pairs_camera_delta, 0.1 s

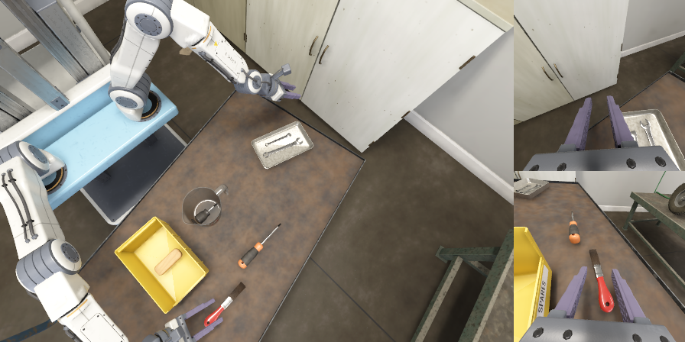R -128 423 769, 68 -12 72, 47 82 -31, 46. L 136 -284 920, 66 -11 74, 43 87 -25, 28. Camera 1539, 6 -31 -95

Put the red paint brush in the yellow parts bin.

R: position x=+5 y=+2 z=+14 rotation rx=-0.1 ry=+0.3 rz=+0.9 | L: position x=+0 y=+0 z=+0
